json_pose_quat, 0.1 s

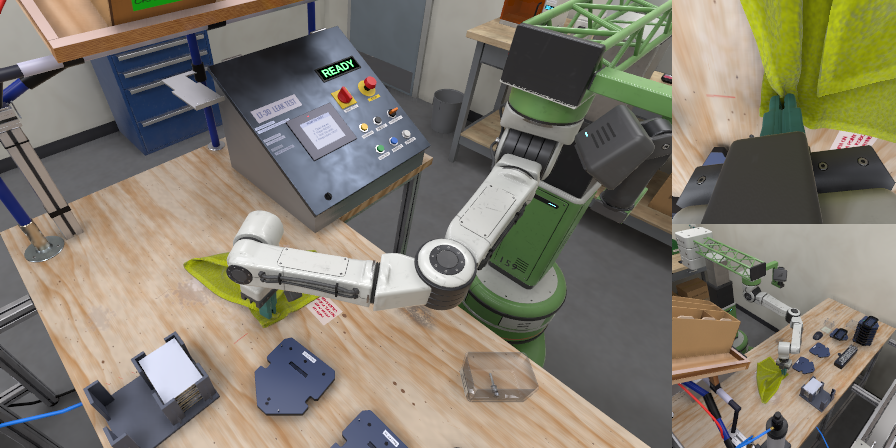R 876 -226 943, 6 2 -100, -96 -26 -7, 4. Camera 1117 239 1701, -50 -52 -70, -73 69 1
{"arm": {"position": [0.876, -0.226, 0.943], "rotation": [0.026, -0.794, 0.607, -0.020], "gripper": 0.004}}

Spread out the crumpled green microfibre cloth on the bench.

{"arm": {"position": [0.878, -0.225, 0.943], "gripper": 0.006}}
